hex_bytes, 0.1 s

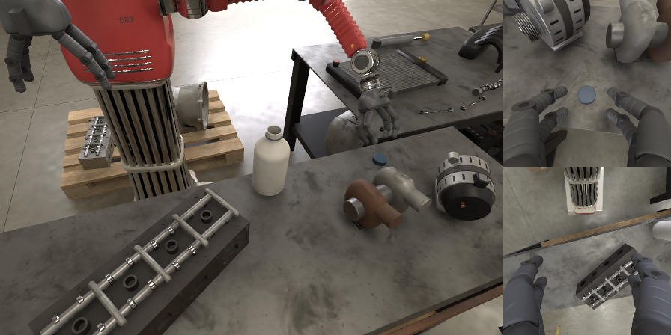R -335 299 492, 0 100 0, 99 0 11, 126, tips 18 -74 147, 18 74 147, -18 74 147, -18 -74 147. L 430 602 707, 28 75 -60, -91 0 -42, 59, tips 18 38 147, 18 -38 147, -18 -38 147, -18 38 147. Camera 1595, 3 73 68, 100 -3 0

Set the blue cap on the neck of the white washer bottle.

8008008008008008000008008008008008008008008008008008008007FD80A868800800800863800800800800800800800800800800800800
